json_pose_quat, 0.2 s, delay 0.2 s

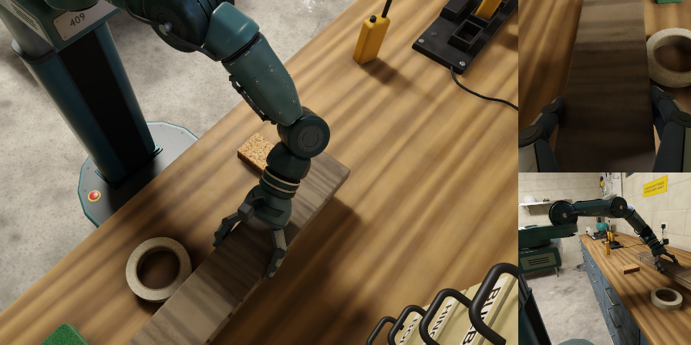R 646 -135 962, 13 -71 -69, -99 -10 -9, 85, tips 0 -48 123, 10 51 124, -10 51 124. Camera 771 -270 1595, -29 37 -88, 76 65 2
{"arm": {"position": [0.646, -0.135, 0.962], "rotation": [0.232, 0.672, -0.628, 0.317], "gripper": 0.085, "thumb": [0.000, -0.048, 0.123], "index": [0.010, 0.051, 0.124], "middle": [-0.010, 0.051, 0.124]}}

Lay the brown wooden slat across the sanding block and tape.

{"arm": {"position": [0.623, -0.125, 0.965], "rotation": [0.232, 0.672, -0.627, 0.318], "gripper": 0.070, "thumb": [0.000, -0.019, 0.122], "index": [0.010, 0.026, 0.124], "middle": [-0.010, 0.026, 0.124]}}
